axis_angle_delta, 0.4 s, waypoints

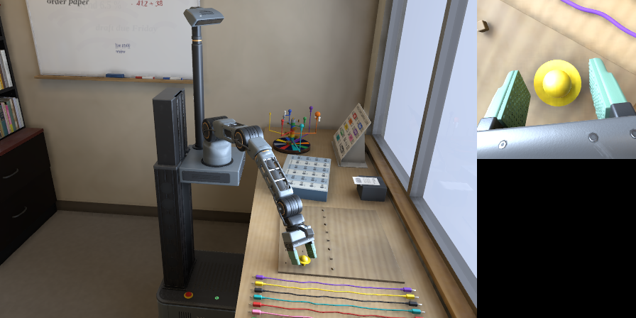R 470 -578 38, 32 -42 -85, -79 -61 1, 64. Base. Camera 371 -1690 896, -11 91 -40, 99 12 1

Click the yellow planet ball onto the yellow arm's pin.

position: -0.1 0.0 -0.1; gripper: 2.5
base: 0.0 0.0 0.0
